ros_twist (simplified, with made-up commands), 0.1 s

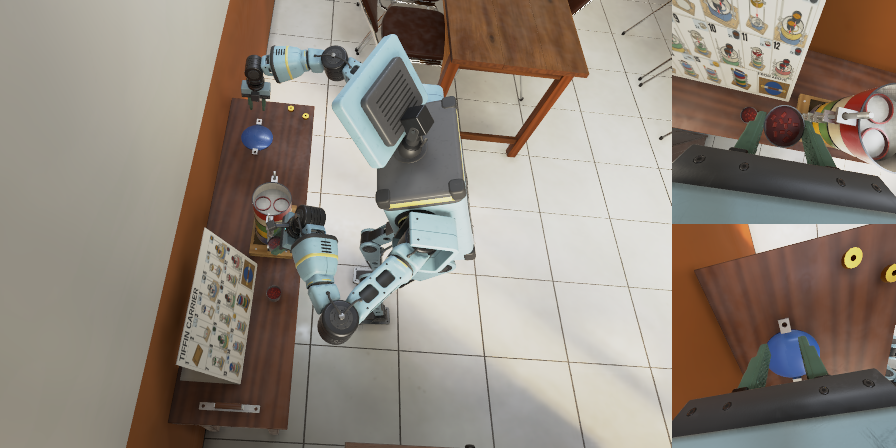R 618 -472 104, 0 0 -100, -100 -2 0, 40. L 468 207 246, 47 1 -88, 0 -100 -1, 49. Base. Camera 383 841 1586, -7 -47 -88, -99 -4 10

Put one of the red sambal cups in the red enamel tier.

right_twist: {linear: {x: 0.000, y: 0.000, z: 0.000}, angular: {x: 0.00, y: 0.00, z: 0.00}}
right_gripper: {position: 0.040}
left_twist: {linear: {x: -0.030, y: -0.216, z: 0.105}, angular: {x: 0.00, y: 0.00, z: 0.00}}
left_gripper: {position: 0.046}
cmd_vel: {linear: {x: 0.000, y: 0.000}, angular: {z: 0.00}}
